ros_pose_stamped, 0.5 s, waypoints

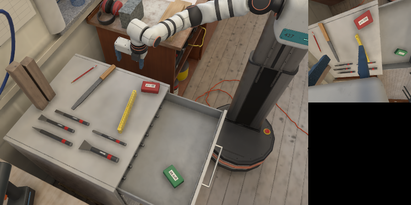R 356 -557 1089, -6 -8 -99, -2 100 -8, 96. Camera 982 -171 1893, -49 -26 -83, -42 91 -4
pose: {position: {x: 0.3564, y: -0.5567, z: 1.0892}, orientation: {x: 0.011, y: -0.999, z: 0.040, w: 0.032}}
gripper: {position: 0.0960}

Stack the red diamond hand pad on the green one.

pose: {position: {x: 0.2977, y: -0.4955, z: 0.9110}, orientation: {x: 0.113, y: -0.959, z: 0.031, w: 0.258}}
